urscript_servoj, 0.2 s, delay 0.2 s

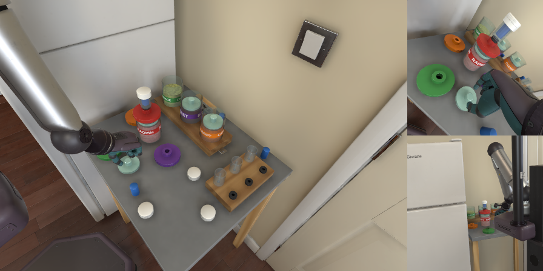R joints -8 40 -28 138 144 40 -150, 403 -67 48, 0 0 -100, 100 -2 0, 22, tips 15 21 124, 15 73 125, 6 43 74, -10 40 66, -21 39 60. Torso joints 702. Camera 171 -468 630, 58 34 -74, 57 -82 7
servoj([-0.1380, 0.6930, -0.4969, 2.4114, 2.5047, 0.6918, -2.6204])
rq_move(197)
set_thumb([0.015, 0.021, 0.124])
set_index([0.015, 0.073, 0.125])
set_middle([0.006, 0.043, 0.074])
set_ring([-0.010, 0.040, 0.066])
set_little([-0.021, 0.039, 0.060])
set_torso([0.702])

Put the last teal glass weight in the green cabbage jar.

servoj([-0.1756, 0.7877, -0.5239, 2.3981, 2.5430, 0.7686, -2.6092])
rq_move(214)
set_thumb([0.015, 0.025, 0.124])
set_index([0.015, 0.068, 0.125])
set_middle([0.007, 0.043, 0.074])
